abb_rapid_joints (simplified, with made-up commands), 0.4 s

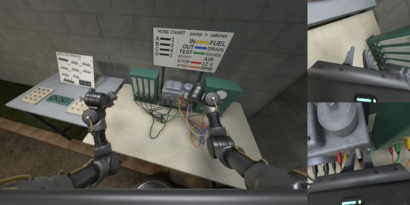R joints 33 9 -4 91 -57 -89 73, 664 -265 154, 56 -14 -82, -25 -97 0, 25. L joints 21 -6 13 116 -22 -95 45, 605 275 211, 67 1 -74, 46 -79 40, 25. Torso joints 874. Base. Head 0 48. Camera 131 0 718, 67 0 -74, 0 -100 0
T_ROB_R: MoveAbsJ [32.9,8.9,-4.5,91.0,-56.8,-89.3,73.4], v10, fine, tool0;
T_ROB_R: g_MoveTo 25.5;
T_ROB_L: MoveAbsJ [21.2,-6.5,13.2,116.1,-22.0,-94.5,45.0], v10, fine, tool0;
T_ROB_L: g_MoveTo 25.5;
Set_torso [873.8];
Set_base [0.0,0.0,0.0];
Set_head [0.1,48.0];

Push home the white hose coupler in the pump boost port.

T_ROB_R: MoveAbsJ [32.1,0.9,6.3,96.4,-64.8,-97.8,70.2], v150, fine, tool0;
T_ROB_L: MoveAbsJ [21.2,-6.8,13.6,116.4,-22.0,-94.7,44.4], v10, fine, tool0;
Set_base [-0.6,0.0,0.0];
